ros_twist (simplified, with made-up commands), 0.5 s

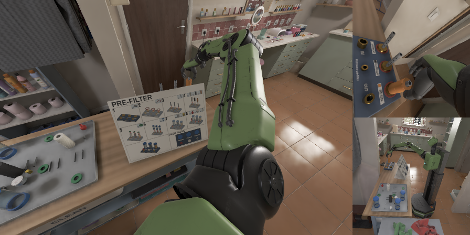R 517 -662 157, 8 -21 -97, 97 24 2, 51, tips 15 14 124, 23 80 125, 6 80 125, -10 40 66. Base. Head -49 48. Camera 102 -60 566, 44 -50 -75, -75 -66 0

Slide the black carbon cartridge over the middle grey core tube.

twist: {linear: {x: 0.002, y: 0.148, z: 0.042}, angular: {x: 0.40, y: -0.01, z: 0.31}}
gripper: {position: 0.052}
thumb: {thumb_x: 0.000, thumb_y: 0.000, thumb_z: 0.000}
index: {index_x: 0.000, index_y: 0.000, index_z: 0.000}
middle: {middle_x: 0.000, middle_y: 0.000, middle_z: 0.000}
ring: {ring_x: 0.000, ring_y: 0.000, ring_z: 0.000}
cmd_vel: {linear: {x: 0.000, y: 0.000}, angular: {z: 0.000}}
head: {pan: 0.00, tilt: 0.00}
